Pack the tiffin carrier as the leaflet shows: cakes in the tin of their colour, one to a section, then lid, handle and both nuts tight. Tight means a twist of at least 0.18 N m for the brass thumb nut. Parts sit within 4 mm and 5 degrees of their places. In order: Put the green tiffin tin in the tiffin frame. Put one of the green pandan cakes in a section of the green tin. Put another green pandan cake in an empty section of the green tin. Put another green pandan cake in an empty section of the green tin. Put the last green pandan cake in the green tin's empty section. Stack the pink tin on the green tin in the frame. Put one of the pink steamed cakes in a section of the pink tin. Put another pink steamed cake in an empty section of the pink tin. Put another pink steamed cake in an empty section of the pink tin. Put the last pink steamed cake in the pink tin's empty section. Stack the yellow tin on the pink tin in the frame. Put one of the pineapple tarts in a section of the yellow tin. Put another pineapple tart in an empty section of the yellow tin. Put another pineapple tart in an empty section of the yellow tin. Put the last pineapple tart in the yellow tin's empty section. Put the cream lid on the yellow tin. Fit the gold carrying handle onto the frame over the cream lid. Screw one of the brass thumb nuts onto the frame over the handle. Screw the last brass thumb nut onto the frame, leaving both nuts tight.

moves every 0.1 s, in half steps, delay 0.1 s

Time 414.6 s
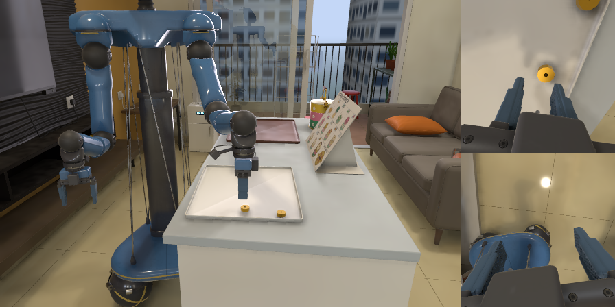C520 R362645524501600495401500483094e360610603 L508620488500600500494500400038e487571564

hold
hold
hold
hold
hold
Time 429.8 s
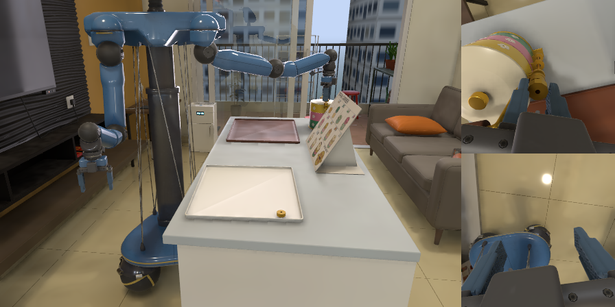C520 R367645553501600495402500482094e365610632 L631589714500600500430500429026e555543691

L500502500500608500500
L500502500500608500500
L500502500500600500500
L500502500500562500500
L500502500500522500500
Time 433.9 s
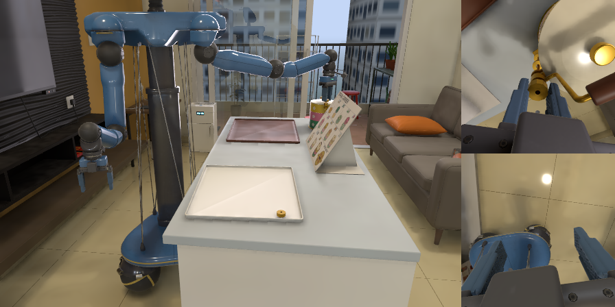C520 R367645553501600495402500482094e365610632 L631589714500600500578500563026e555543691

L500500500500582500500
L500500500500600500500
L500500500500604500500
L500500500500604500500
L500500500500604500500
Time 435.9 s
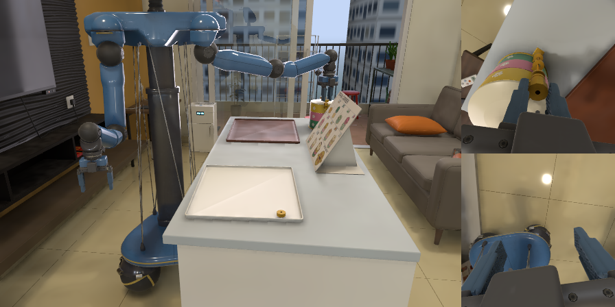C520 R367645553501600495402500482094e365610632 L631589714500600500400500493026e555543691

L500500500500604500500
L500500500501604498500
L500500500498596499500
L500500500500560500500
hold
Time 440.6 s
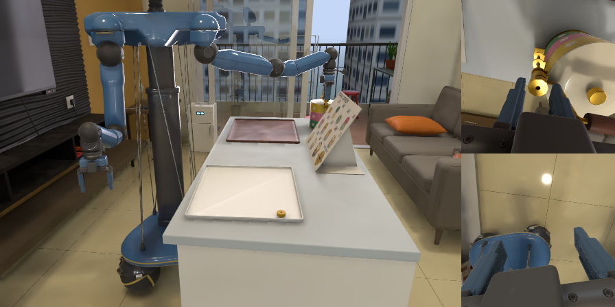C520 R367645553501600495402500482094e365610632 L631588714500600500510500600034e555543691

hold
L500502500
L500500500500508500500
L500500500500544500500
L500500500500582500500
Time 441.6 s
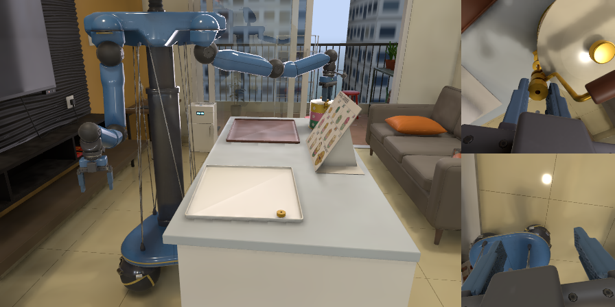C520 R367645553501600495402500482094e365610632 L631589713500600500589500545026e555543691

L500500500500604500500
L500500500498602499500
L502500501498602499500
L502500501500604500500
L502500501501604498500
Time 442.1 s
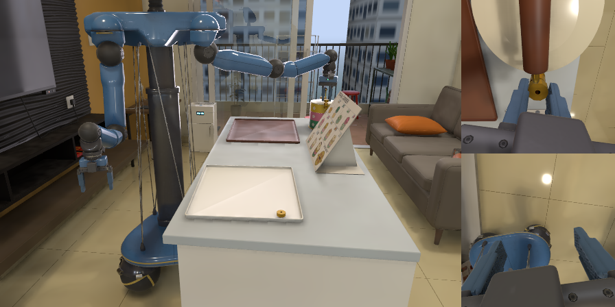C520 R367645553501600495402500482094e365610632 L631589713499600500587500451026e555543691

L502500501499604497500
L502500501500604500500
L502500501500602500500
L502500501498602499500
L502500501498604499500
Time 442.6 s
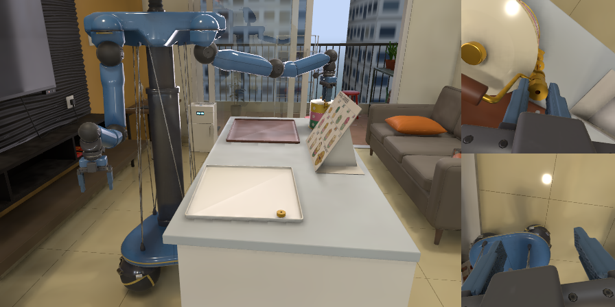C520 R367645553501600495402500482094e365610632 L631589714500600500507500400026e555543691

L502500501500604500500
L500500500500604500500
L500500500498602499500
L500500500498602499500
L500500500501604498500
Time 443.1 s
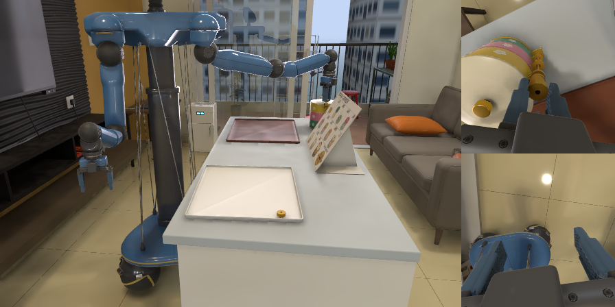C520 R367645553501600495402500482094e365610632 L631589714500600500421499438026e555543692

L500500500501604498500
L500500500500604500500
L500500500500604500500
L500500500498602499500
L500500500498602499500
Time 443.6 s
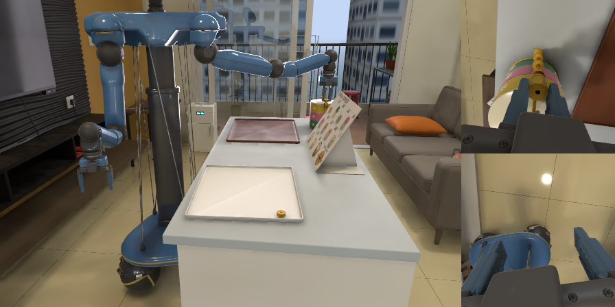C520 R367645553501600495402500482094e365610632 L631589714500600500405500532026e555543691

L500500500500596500500
L500500500500560500500
L500500500500522500500
hold
hold
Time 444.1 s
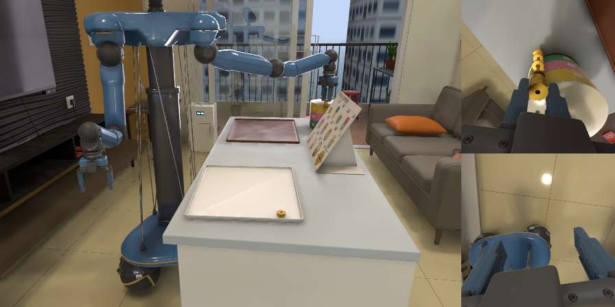C520 R367645553501600495402500482094e365610632 L631590714499600500437500578026e555543691

L500500500500498500510
L500500500500498500504
hold
hold
L500498500
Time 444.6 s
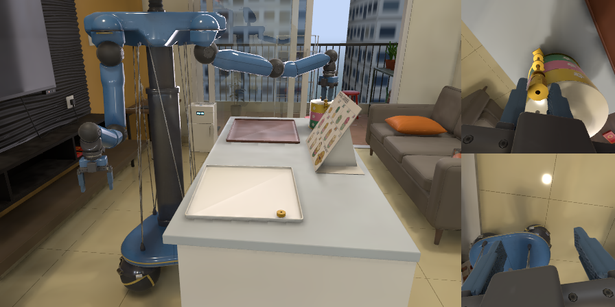C520 R367645553501600495402500482094e365610632 L631590714499600500436500577030e555543691

L498484496
L498470492500494500504
L499476494500458500500
L501490498500418500500
L500500500500400500500
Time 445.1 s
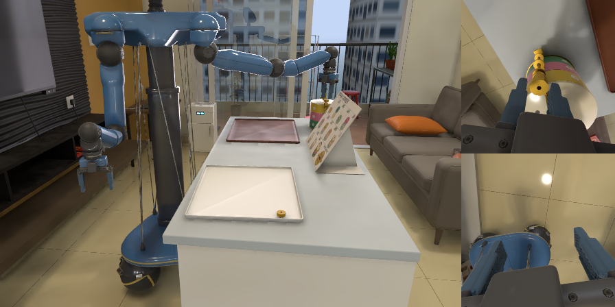C520 R367645553501600495402500482094e365610632 L631585713500600500415500553034e556542691

L500500500500396500500
L500500500500396500500
L500500500500396500500
L500500500500398500500
L500500500500398500500
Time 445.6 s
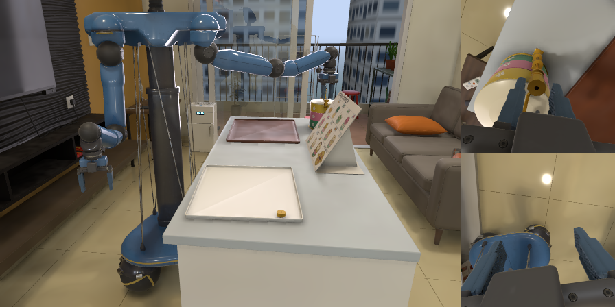C520 R367645553501600495402500482094e365610632 L631585713500600500409500459034e556543691

L499500502500396500500
L499500502500396500500
L500498500499396502500
L500498500499398502500
L500498500500398500500
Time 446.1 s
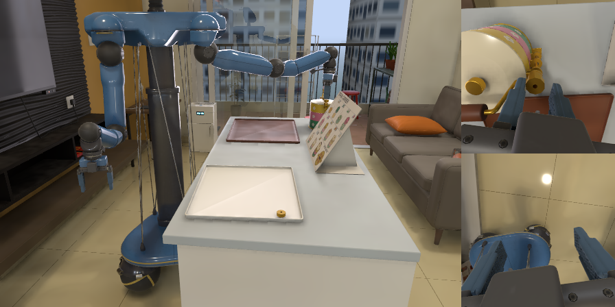C520 R367645553501600495402500482094e365610632 L631585713500600500483500401034e556542691

L498500499500396500500
L498500499500396500500
L500500500500396500500
L500500500500396500500
L500498500500396500500
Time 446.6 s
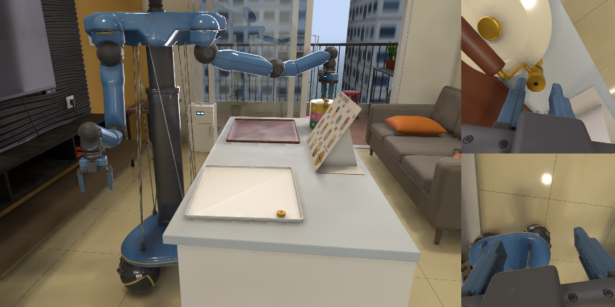C520 R367645553501600495402500482094e365610632 L631585713500600500573500432034e556543691

L500498500500398500500
L500498500500398500500
L500500500500396500500
L500500500500396500500
L500500500500398500500
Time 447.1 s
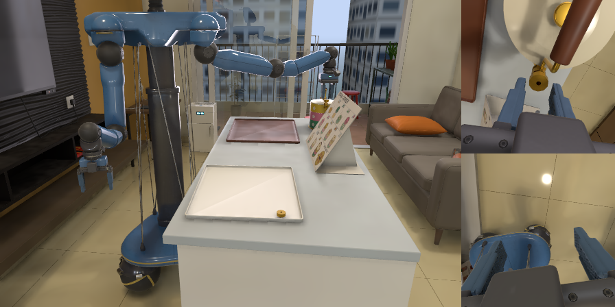C520 R367645553501600495402500482094e365610632 L631585713500600500597500523034e556543691

L500500500500398500500
L500500500500396500500
L499498502500396500500
L499498502500398500500
L500500500500404500500
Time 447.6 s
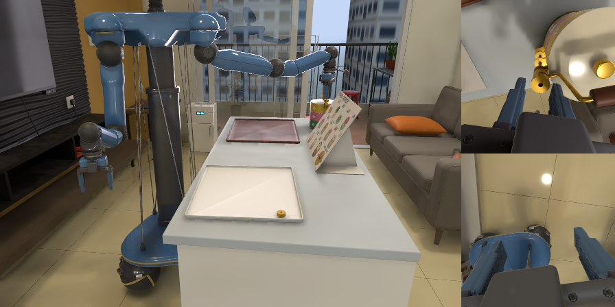C520 R367645553501600495402500482094e365610632 L631585713500600500536500593034e556542691

L501506503500440500500
L500512507500480500500
L498516506
L499518502500500500466
L500512500
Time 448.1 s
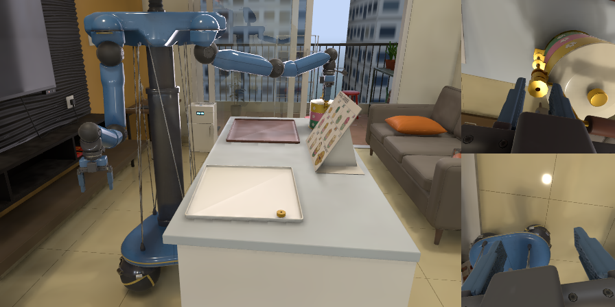C520 R367645553501600495402500482094e365610632 L631589714500600500510500600034e555543691

L500506500
hold
L500502500500508500500
L500502500500544500500
L500502500500582500500
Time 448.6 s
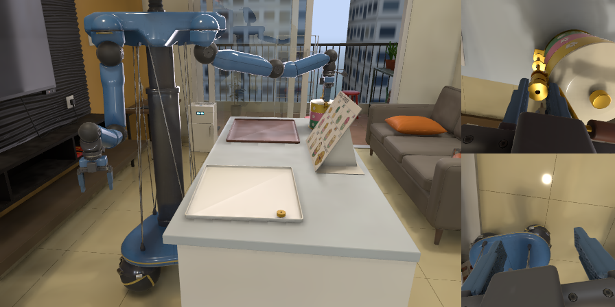C520 R367645553501600495402500482094e365610632 L631589714500600500524500597026e555543691

L500502500500600500500
L500502500500604500500
L500502500500604500500
L500502500500604500500
L500502500500604500500
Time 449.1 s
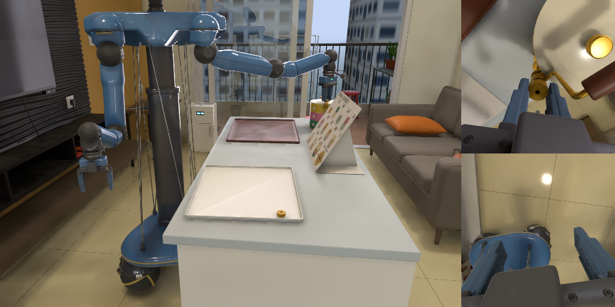C520 R367645553501600495402500482094e365610632 L631589714500600500593500536026e555543691

L500502500498604499500
L500502500498604499500
L500502500500604500500
L500502500500604500500
L500502500500604500500
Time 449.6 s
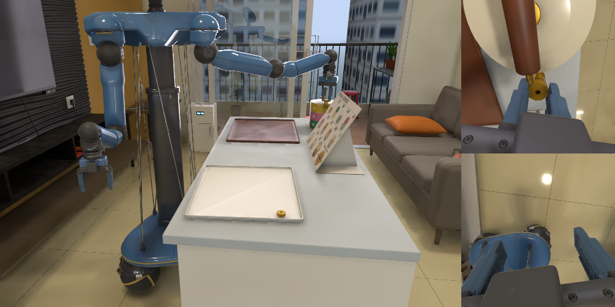C520 R367645553501600495402500482094e365610632 L631589714500600500582500442026e555543691

L500502500500604500500
L500502500500604500500
L500502500500604500500
L500502500500602500500
L500502500498602499500
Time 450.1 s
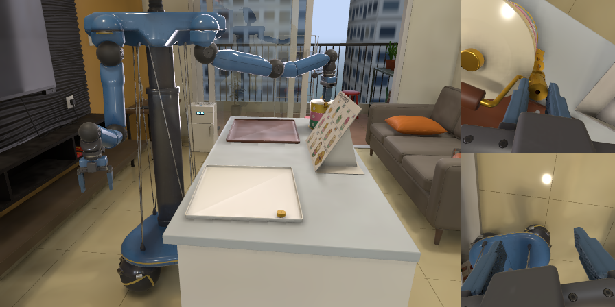C520 R367645553501600495402500482094e365610632 L631589714500600500497500400026e555543691

L500502500498604499500
L500502500500604500500
L500502500500604500500
L500502500500604500500
L500502500500602500500
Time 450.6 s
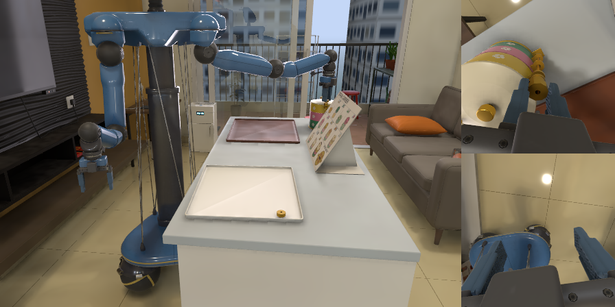C520 R367645553501600495402500482094e365610632 L631590714500600500415500447026e555543691

L500502500500602500500
L500502500500604500500
L500502500500604500500
L500502500500604500500
L500502500498604499500
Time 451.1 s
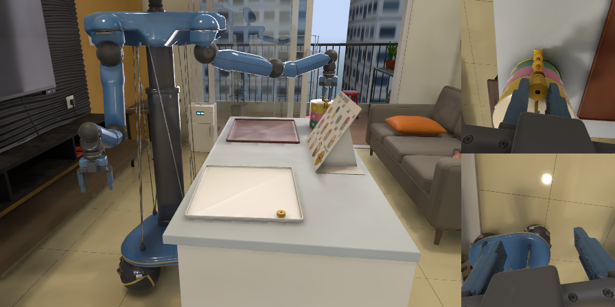C520 R367645553501600495402500482094e365610632 L631590714500600500409500541026e555543691

L500502500498596499500
L500502500500560500500
hold
hold
hold
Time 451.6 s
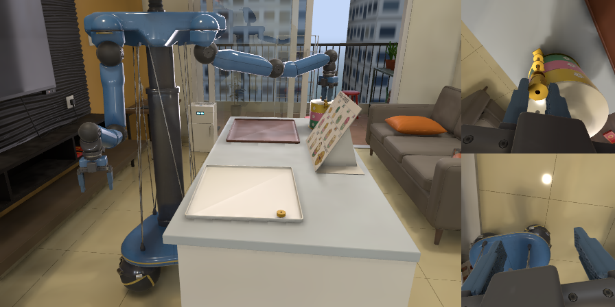C520 R367645553501600495402500482094e365610632 L631590714500600500437500577026e555543691

L500502500500500500510
L500502500500500500504
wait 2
L501490498
L499474494
L499470494501476498504
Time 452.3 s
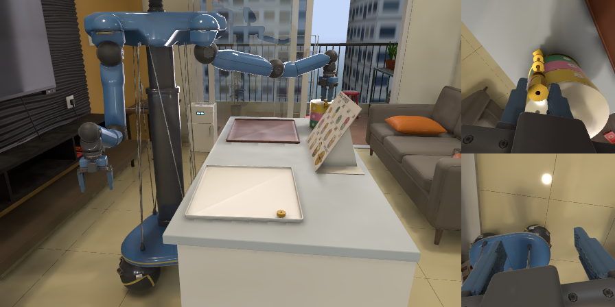C520 R367645553501600495402500482094e365610632 L631589713499600500437500577030e556543691

L499484497500434500500
L501498498500406500500
L500500500500398500500
L500500500500398500500
L500498500500398500500
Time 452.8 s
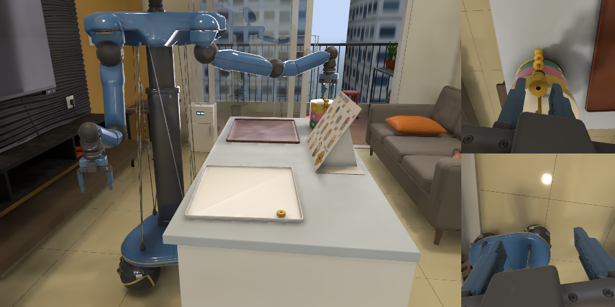C520 R367645553501600495402500482094e365610632 L631586713500600500401500517034e556543691

L500498500500396500500
L500500500500396500500
L500500500500396500500
L500500500500396500500
L500500500499398502500
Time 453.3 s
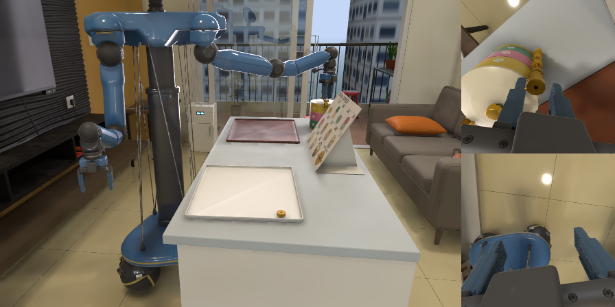C520 R367645553501600495402500482094e365610632 L631586713500600500432500427034e556543691

L500500500499398502500
L499498502500396500500
L497500501500396500500
L498500499500398500500
L500500500500398500500
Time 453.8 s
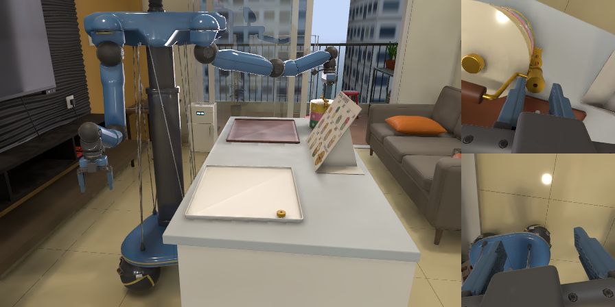C520 R367645553501600495402500482094e365610632 L631586713500600500522500403034e556543691

L500500500500396500500
L500498500500396500500
L500498500500398500500
L500498500500396500500
L500500500500396500500
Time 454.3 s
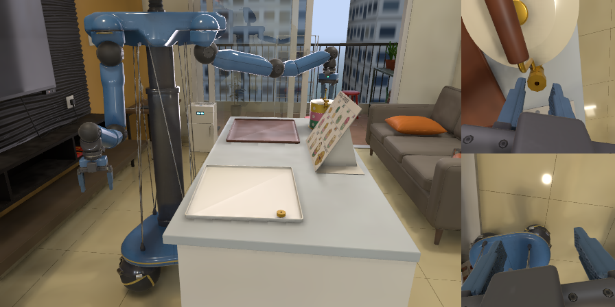C520 R367645553501600495402500482094e365610632 L631586713500600500593500464034e556543691

L500500500500398500500
L500500500500398500500
L500500500500396500500
L500500500500396500500
L500498500500398500500
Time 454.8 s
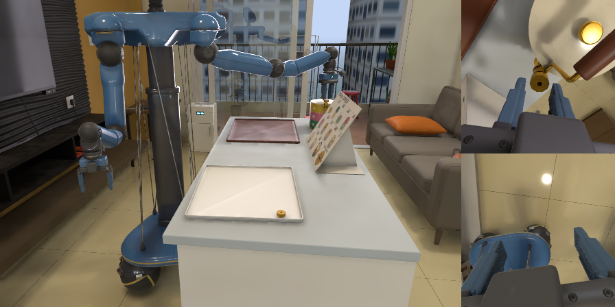C520 R367645553501600495402500482094e365610632 L631586713500600500581500558034e556543691

L500498500500398500500
L499500502500396500500
L499504502500420500500
L500508504500462500500
L500514507
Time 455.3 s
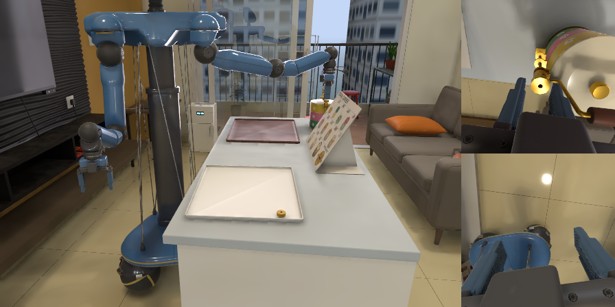C520 R367645553501600495402500482094e365610632 L631586713500600500511500599034e556543691

L500518504
L499516502500500500466
L500508500
L500502500
L500500500
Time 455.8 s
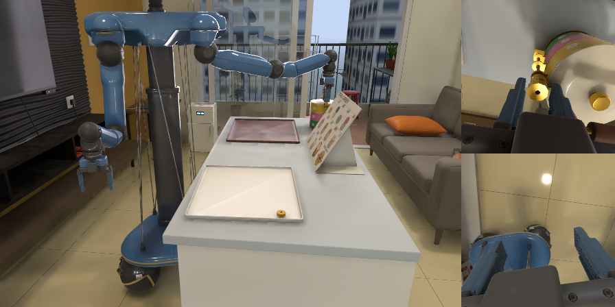C520 R367645553501600495402500482094e365610632 L631590714500600500509500600034e555544691

L500500500500526500500
L500500500500570500500
L500500500500598500500
L500500500500608500500
L500500500500610500500
